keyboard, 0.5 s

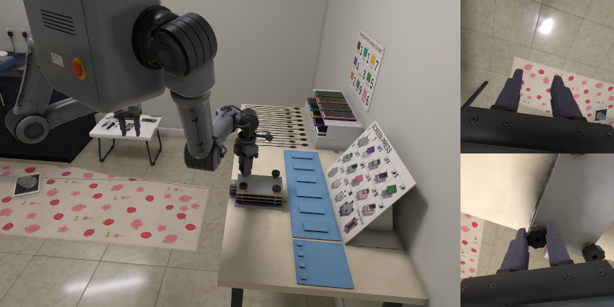R 81 730 1098, 0 100 0, 45 0 -89, 29. L -370 640 1204, 2 100 0, -100 2 -2, 44. Base. Camera 828, 2 52 86, 100 -3 0

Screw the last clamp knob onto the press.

R> q6 z11
